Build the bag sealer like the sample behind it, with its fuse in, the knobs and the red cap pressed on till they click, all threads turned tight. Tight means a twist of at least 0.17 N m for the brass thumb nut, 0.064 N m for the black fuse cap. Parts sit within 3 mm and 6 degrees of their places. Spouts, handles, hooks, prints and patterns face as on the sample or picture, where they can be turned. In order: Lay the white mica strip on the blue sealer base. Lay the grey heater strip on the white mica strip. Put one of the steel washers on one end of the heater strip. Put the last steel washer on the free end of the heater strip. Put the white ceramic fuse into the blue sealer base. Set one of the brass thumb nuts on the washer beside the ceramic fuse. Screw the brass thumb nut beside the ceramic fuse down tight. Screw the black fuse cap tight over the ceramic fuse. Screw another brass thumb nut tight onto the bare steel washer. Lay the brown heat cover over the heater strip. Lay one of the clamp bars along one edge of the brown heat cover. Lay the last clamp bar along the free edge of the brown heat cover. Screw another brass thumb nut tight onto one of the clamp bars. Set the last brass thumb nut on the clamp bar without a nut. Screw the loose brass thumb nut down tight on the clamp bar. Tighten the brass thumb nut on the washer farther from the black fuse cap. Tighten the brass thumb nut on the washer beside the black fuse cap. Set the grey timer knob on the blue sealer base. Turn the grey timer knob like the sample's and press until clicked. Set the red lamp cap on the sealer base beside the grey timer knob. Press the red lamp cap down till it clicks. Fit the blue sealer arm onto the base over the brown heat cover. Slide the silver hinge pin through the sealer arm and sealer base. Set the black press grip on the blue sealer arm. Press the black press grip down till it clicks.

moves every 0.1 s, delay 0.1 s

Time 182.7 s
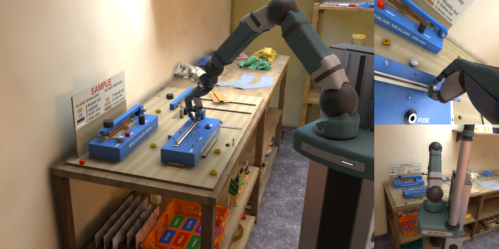C522 R510652648513599489426517565006t515532624i515562625m507543573e577538594

Rt500504500i501495500
Rt500504500
Rt500499500i500495500
Ri500495500
Ri500495500
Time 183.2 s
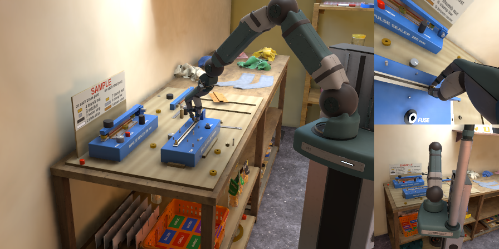C522 R510652648513599489426517565000t515535625i516556626m506543574e577538594

Rt500504499i500497499
Rt501506499i501497498m500500497
Ri501497498
Rt500505499i500498498m500500497
Rm500500497
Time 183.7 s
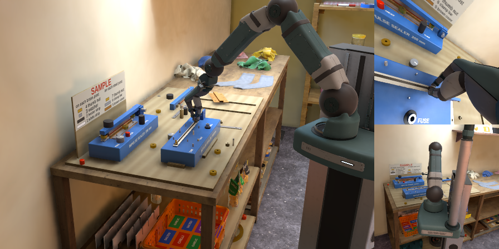C522 R510652648512599489426517565000t515535625i517553626m506543572e577538594

hold
Ri500498499m500500498
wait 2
R501500499
R501499499
hold
R501498499
hold
